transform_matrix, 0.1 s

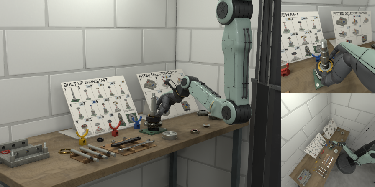R 319 -407 915, 57 -2 -82, -3 -100 0, 37, tips 21 18 138, 20 94 139, 8 54 76, -14 52 68. Base. Camera 667 1478 1362, -14 -97 -17, -99 14 0
matrix: 0.821 -0.026 0.571 0.319 -0.021 -1.000 -0.015 -0.407 0.571 0.000 -0.821 0.915; gripper: 0.037; thumb: 0.021 0.018 0.138; index: 0.020 0.094 0.139; middle: 0.008 0.054 0.076; ring: -0.014 0.052 0.068
base: 0.000 0.000 0.000

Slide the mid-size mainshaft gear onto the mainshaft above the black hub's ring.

matrix: 0.820 -0.057 0.570 0.304 -0.047 -0.998 -0.033 -0.408 0.571 0.000 -0.821 0.924; gripper: 0.045; thumb: 0.020 0.011 0.148; index: 0.019 0.103 0.149; middle: 0.008 0.053 0.083; ring: -0.014 0.049 0.075
